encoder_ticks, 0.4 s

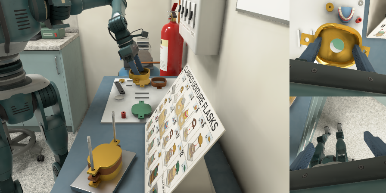R joints 119 47 -94 114 -65 98 -112, 378 -175 1226, 0 0 -100, 0 -100 0, 110. L joints 63 103 -82 138 -125 68 85, 310 433 1020, 31 25 -92, 64 -77 1, 70. Torso joints 502. Base. Camera 1038 -150 1347, -69 58 -43, 65 76 0
3404,2584,974,3342,1310,3157,769,110,2760,3224,1110,3618,626,2826,3015,70,502,0,0,2048

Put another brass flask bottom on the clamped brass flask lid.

3404,2586,974,3344,1310,3157,769,110,2790,2981,1184,3610,645,3025,3118,82,502,0,0,2048
